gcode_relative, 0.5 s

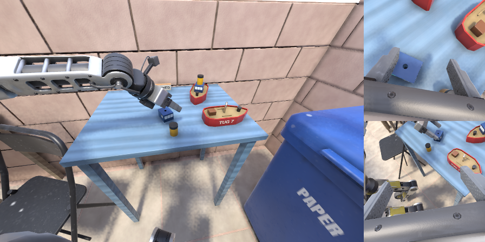R 373 -226 344, 8 80 -60, 99 -13 -5, 110. L 491 163 77, 61 -35 -71, -49 -87 0, 78. Base. Head 15 39. Camera 123 22 315, 75 19 -63, 25 -97 0

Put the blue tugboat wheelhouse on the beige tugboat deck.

T2 G91 G1 X-2.8 Y34.4 Z-2.3 A-0.6 B-0.6 C-11.4 S77.7
